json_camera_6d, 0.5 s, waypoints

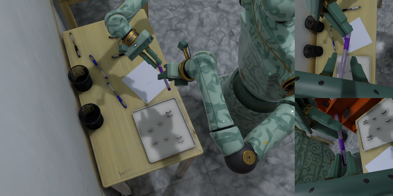R 36 -131 1088, 71 67 22, -68 58 44, 13. L 67 -75 1044, -48 11 87, 88 8 47, 35. Base. Camera 1160, -3 -38 -92
{"right": {"position": [0.036, -0.131, 1.088], "rotation": [-0.168, 0.466, -0.869, -0.682, 0.582, 0.444], "gripper": 0.013}, "left": {"position": [0.067, -0.075, 1.044], "rotation": [0.016, -0.991, 0.133, 0.877, 0.078, 0.475], "gripper": 0.035}, "base": [0.000, 0.000, 0.000]}

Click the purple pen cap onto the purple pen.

{"right": {"position": [0.024, -0.147, 1.088], "rotation": [-0.128, 0.458, -0.880, -0.720, 0.568, 0.400], "gripper": 0.000}, "left": {"position": [0.096, -0.057, 0.987], "rotation": [0.016, -0.991, 0.133, 0.876, 0.078, 0.475], "gripper": 0.035}, "base": [0.000, 0.000, 0.000]}
